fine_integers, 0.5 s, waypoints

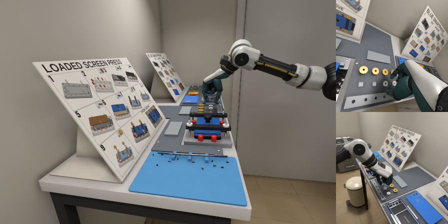R 569 -573 49, 1 -1 -100, 78 -63 1, 13, tips 15 27 124, 15 67 125, 7 43 74, -10 40 66, -21 39 60. Base. Camera 719 171 240, 5 -95 -31, -100 -4 -6
56870,-57254,4857,28257,13467,81,1270,1493,2731,12401,1483,6688,12546,654,4314,7392,-953,3982,6590,-2135,3939,5977,0,0,0

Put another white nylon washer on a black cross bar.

57120,-57477,1639,28166,13555,85,1260,1479,2729,12401,1462,6670,12543,567,4331,7420,-956,3975,6582,-2120,3939,5989,1,1,-1
